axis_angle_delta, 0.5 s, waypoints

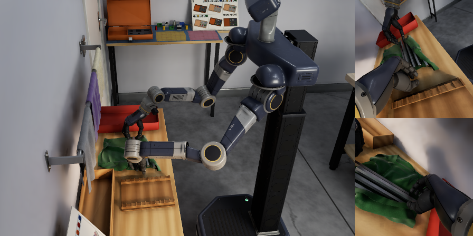R 589 -95 40, 4 12 -99, 99 15 5, 26, tips 16 24 124, 22 65 126, 4 66 125, -12 64 122, -28 65 110. L 550 136 29, -16 -2 -99, -12 99 0, 8, tips 15 -35 125, 21 -58 125, 4 -58 125, -12 -59 122, -28 -61 109. Base. Camera 557 1322 1057, -11 -83 -54, -99 12 1

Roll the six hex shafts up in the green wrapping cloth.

right position: -0.3 0.0 1.9; rotation: 0.22 -0.26 0.94 0.1; gripper: 3.6; thumb: 0.0 -0.4 0.0; index: 0.0 0.7 0.0; middle: 0.0 0.5 0.0; ring: 0.0 0.9 0.0; little: 0.1 1.0 0.0
left position: 0.3 -2.0 -1.0; rotation: 0.37 -0.91 0.18 0.3; thumb: 0.0 0.0 0.0; index: 0.0 0.0 0.0; middle: 0.0 -0.1 0.0; ring: 0.0 0.0 0.0; little: 0.1 0.0 0.0
